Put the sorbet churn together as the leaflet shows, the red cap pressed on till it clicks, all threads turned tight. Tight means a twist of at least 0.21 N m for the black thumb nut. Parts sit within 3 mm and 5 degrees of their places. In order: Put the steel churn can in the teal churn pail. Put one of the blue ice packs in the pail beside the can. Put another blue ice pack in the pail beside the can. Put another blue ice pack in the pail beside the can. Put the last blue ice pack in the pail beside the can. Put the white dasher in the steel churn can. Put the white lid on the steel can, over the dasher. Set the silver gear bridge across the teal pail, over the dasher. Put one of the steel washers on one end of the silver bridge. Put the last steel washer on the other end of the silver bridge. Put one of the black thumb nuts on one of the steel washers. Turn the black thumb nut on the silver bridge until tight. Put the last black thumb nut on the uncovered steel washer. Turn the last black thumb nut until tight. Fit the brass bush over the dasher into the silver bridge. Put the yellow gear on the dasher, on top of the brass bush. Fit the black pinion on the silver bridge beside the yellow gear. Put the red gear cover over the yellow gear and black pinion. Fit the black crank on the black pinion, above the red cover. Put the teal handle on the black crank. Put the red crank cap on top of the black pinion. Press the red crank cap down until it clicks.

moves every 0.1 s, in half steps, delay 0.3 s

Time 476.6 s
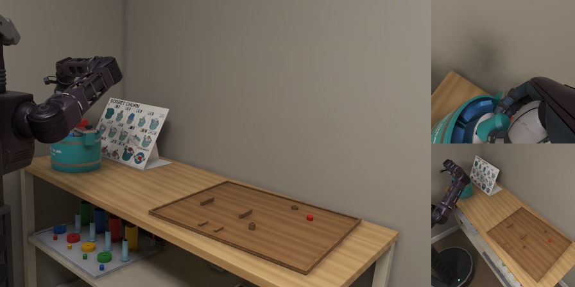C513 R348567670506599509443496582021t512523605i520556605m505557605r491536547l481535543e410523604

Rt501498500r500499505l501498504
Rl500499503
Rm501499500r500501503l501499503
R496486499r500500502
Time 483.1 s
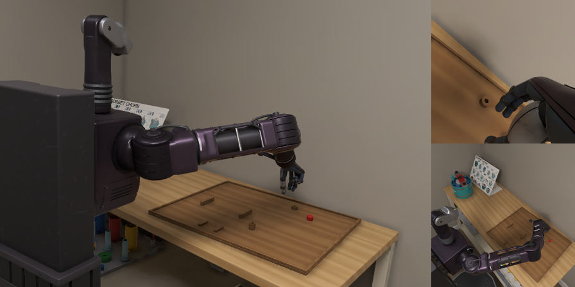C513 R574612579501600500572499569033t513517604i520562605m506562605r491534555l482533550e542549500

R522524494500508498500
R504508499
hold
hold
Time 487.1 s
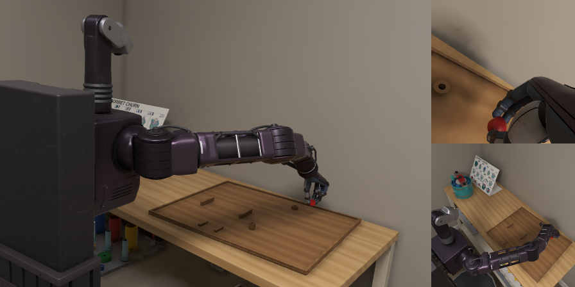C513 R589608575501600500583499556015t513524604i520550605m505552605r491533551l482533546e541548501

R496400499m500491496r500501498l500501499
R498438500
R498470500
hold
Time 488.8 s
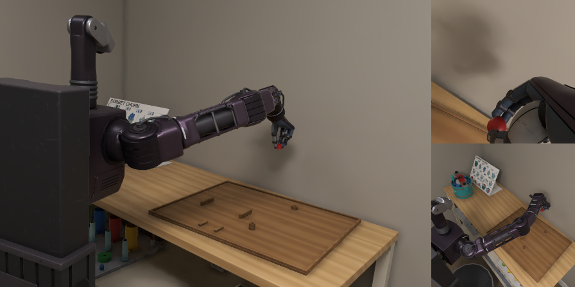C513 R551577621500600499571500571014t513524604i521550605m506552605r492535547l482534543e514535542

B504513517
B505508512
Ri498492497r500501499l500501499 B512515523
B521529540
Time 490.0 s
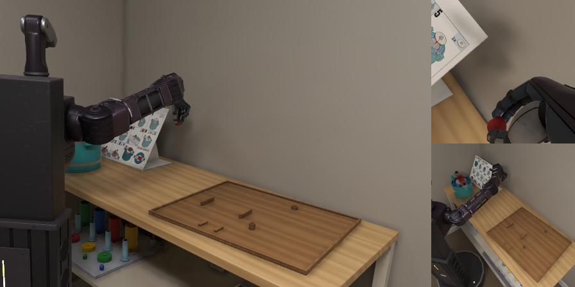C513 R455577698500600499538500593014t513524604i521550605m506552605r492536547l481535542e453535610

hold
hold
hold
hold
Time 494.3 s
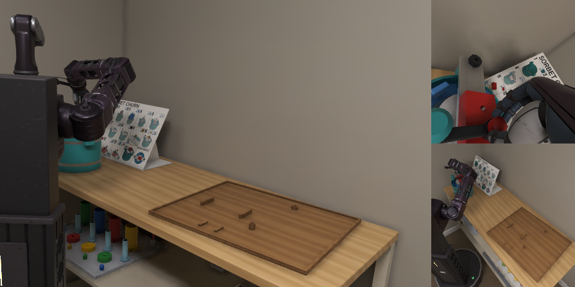C513 R361571684501600503492497600014t512524604i520550605m505552605r492536547l481535542e418523619

Rt500497500i501503500m500503500
Rt500495500i501505500m500505500
Rt500492500i500512500m500510500r500499503l500499503
Rt501495500i499509500m500507499l501497503
Rt501498500r500498506l500499504
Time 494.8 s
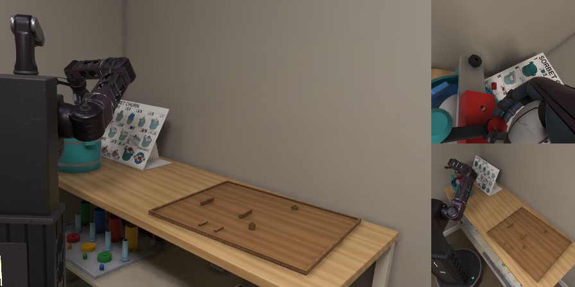C513 R361571684501600503492497600019t512522604i521552605m505554606r492536547l481535542e418523619

Rr500499503l501498503
Rl500500504
R498496498r500500502
R498486498
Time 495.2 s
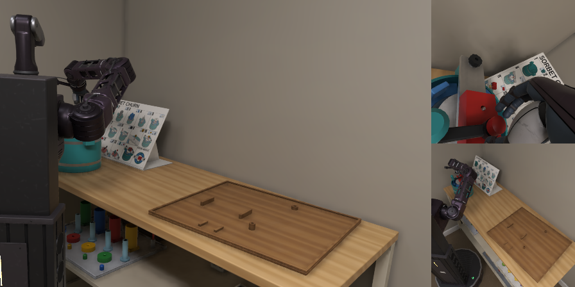C513 R361571684501600503492497600033t513516604i520562605m505562605r492534551l482533546e418523619

R498472498
R496464497r500500502l501500501
R496466497
R496478497r500500502
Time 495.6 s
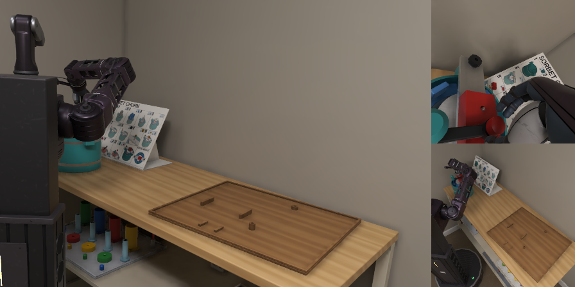C513 R361570684502600503492497600032t513517604i520562605m505562605r492534553l482533549e418523619

hold
hold
hold
Rt504502501i500503500m500500501
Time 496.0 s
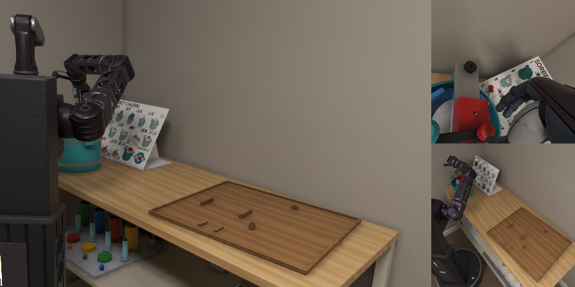C513 R361564684501600503492497600032t513517604i520562605m505562605r492534555l482533550e417521618

Rt523513499i501517500m500509502r500499504l500500501
Rt540530488i502535494m500528503r498508529l499500514
Rt541546474i502549481m499554490r495543545l494517533
Rt520554463i501538481m498555481r493581527l484552532
Rt498545467i500522485m498536482r494581499l484568509
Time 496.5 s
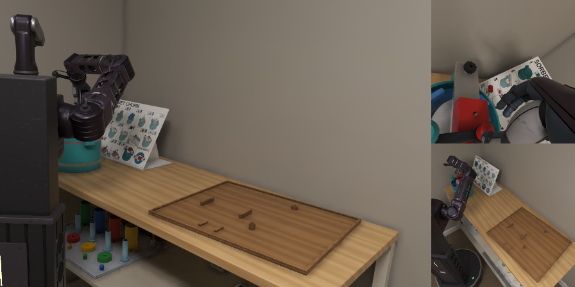C513 R361564684501600503492497600035t534527604i521578605m505572607r492532563l482532553e417521618

Rt488529478i500508493m499514489r498552481l486553491
Rt494510492i499500501m500502498
Rt496496503i495481514m499482511r501497502l498505496
Rt494482511i492454522m499443514r502459518l501487509
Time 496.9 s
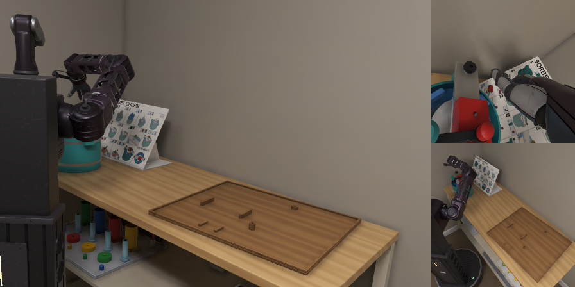C513 R361564684501600503492497600025t553583565i522616586m504625590r485616587l466595579e417521618

Rt484470511i494433517m501418487r505423502l510450509
Rt474462502i498442506m502431465r506423470l516434485
Rt476468496i500463498m503465462r505452459l514448467
Ri500486497l509479466
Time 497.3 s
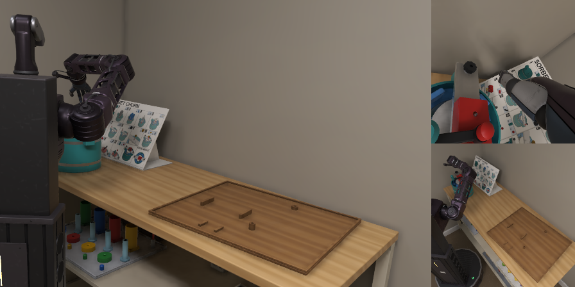C513 R361564684501600503492497600000t544571573i514577607m502571604r487581601l467584585e417521618

Rt492491498m500498493
Rt496497498i500499500m500500495r500499494
R499506496t499499499r500500495
R499516494496500501500t499499499
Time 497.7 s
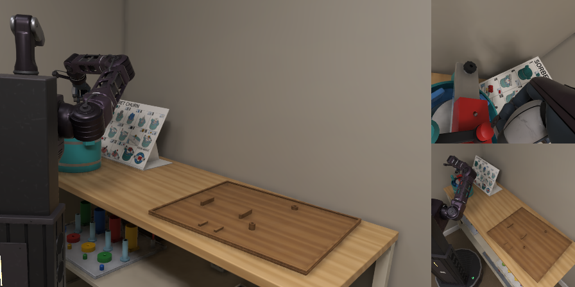C513 R361564684501600503492497600000t521539570i514542605m505536566r491533560l481533552e417521618

R501526494493500503500t499499499i500498499
R501526496t499499499
R498520498t499499499e502502500
Rt499500499
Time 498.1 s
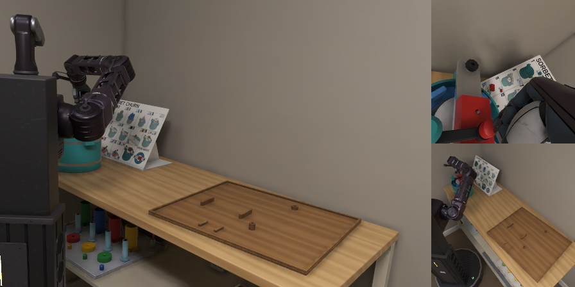C513 R361567683501600501492499600000t519538569i514541605m505537562r491533555l481533550e418522619

Ri500500501
hold
Ri500501500
R496514497i500501500
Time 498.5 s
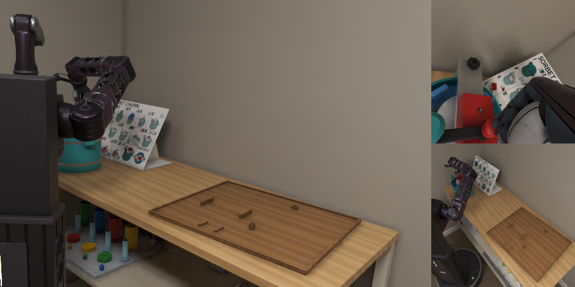C513 R361568683500600501492499600000t518537568i515539604m505537562r491533555l481533550e418522619

R497496495i499503501
R497476495i499504502
R496458497
R498452498i500498499
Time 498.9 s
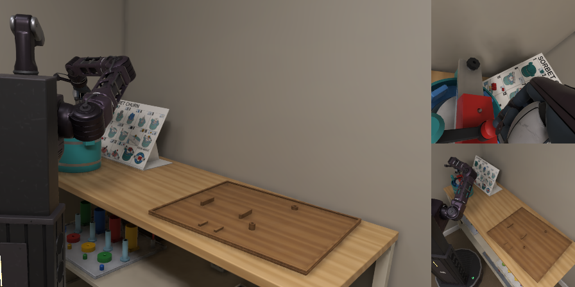C513 R362567683500600501492499600000t518537568i514541604m505537562r491533555l481533550e418522619

R499468496
R498486498
hold
Ri500501501
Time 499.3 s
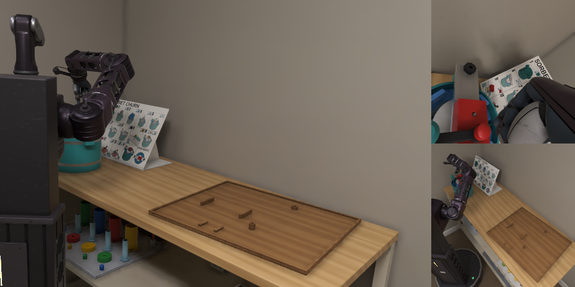C513 R361560683500600500492500600000t518537568i515539604m505537562r491533555l481533550e417520618

hold
Rt500501502i500504501m500500501
Rt499499515i499515504m500501510
Rt497484532i501531504m499512529
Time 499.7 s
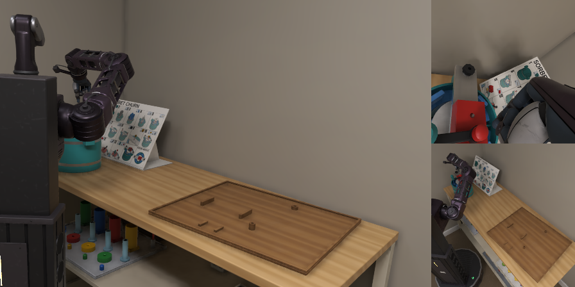C513 R361560683500600500492500600000t518537567i515539604m505537562r491533555l481533550e417520618

Rt495460534i503540501m499531539
Rt496457522i504534497m500549532l501500500
Ri505523496m501542516
Rt499483499m501526503
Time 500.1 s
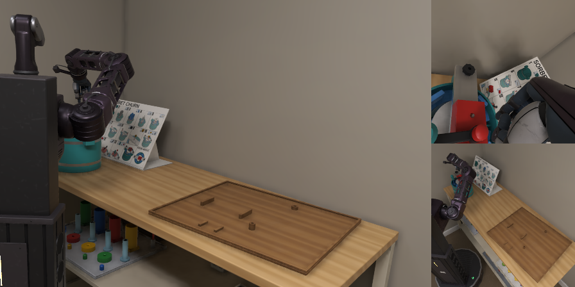C513 R361560683500600500492500600018t515525597i515566609m504546590r491533555l481533550e417520618

Rm501510499
Rt500496499
Rt500504501i500497501m500497500
R496500497t500515501i500488501m500487500
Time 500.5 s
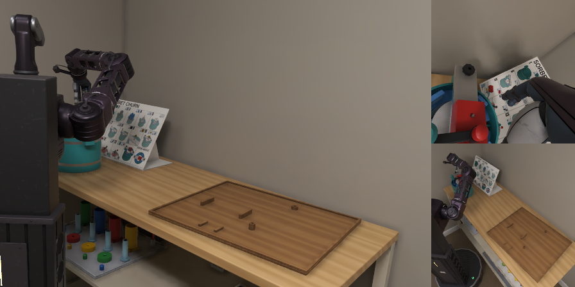C513 R361560683500600500492500600080t513491604i520588605m505588605r492533555l482533550e417520618

R496504497t500515501
R496508497t500512500i500490499m500488500
R498510498t500510499i500492499m500488500
R498510498t500512500i500489500m500488500
R498508498t500508500i500488500m500489500
